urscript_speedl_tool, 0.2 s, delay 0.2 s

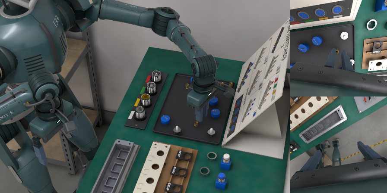R -270 954 839, 0 100 0, -57 0 -82, 110. L 134 1128 1103, 0 100 0, -62 0 -79, 19. Base. Camera 1195, -3 68 73, 100 4 0

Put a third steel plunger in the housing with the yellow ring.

speedl(in_tool([0.000, 0.000, 0.000, 0.00, 0.00, 0.00]), a=5) # right
rq_move(0) # right
speedl(in_tool([0.046, 0.007, 0.017, 0.00, 0.00, 0.00]), a=5) # left
rq_move(212) # left
set_base([0.000, 0.000, 0.00])
